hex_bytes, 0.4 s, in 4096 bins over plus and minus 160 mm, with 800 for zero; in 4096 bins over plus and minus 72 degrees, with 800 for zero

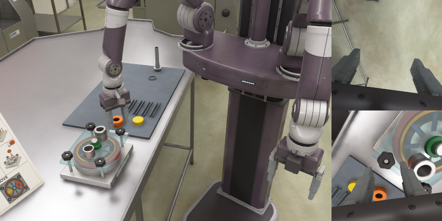R -194 690 949, 0 100 0, -83 0 -56, 48. L 299 637 587, 0 100 0, 79 0 -61, 94. Base. Camera 1630, -2 56 83, 100 3 0

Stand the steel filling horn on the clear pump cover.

3CD7AE7067F98038287C28038007FF800800800000800800800
